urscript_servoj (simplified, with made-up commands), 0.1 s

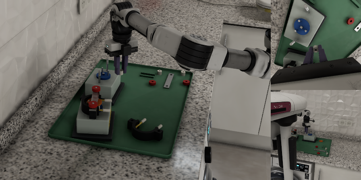R joints -52 106 90 92 73 90 0, 778 46 1028, -1 -1 -100, -63 -77 1, 18. Torso joints 664. Base. Camera 255 1425 1762, 28 -83 -48, -94 -34 5
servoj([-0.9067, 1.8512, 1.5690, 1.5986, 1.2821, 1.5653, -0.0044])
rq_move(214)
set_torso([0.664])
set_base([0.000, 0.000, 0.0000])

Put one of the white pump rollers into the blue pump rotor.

servoj([-0.7496, 1.8386, 1.5983, 1.3771, 1.2947, 1.5966, 0.0858])
rq_move(254)
